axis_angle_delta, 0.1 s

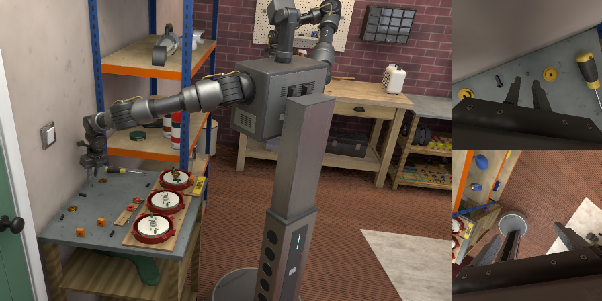R 412 -343 452, 0 0 -100, 0 -100 0, 110. L 563 597 68, 24 6 -97, 17 -98 -2, 24. Base. Camera -910 1109 949, 67 -60 -44, -63 -77 7

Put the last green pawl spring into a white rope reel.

right position: -0.1 0.0 0.0
left position: 1.3 0.1 -1.0; rotation: -0.15 -0.17 0.97 6.2
base: 0.0 0.0 0.0
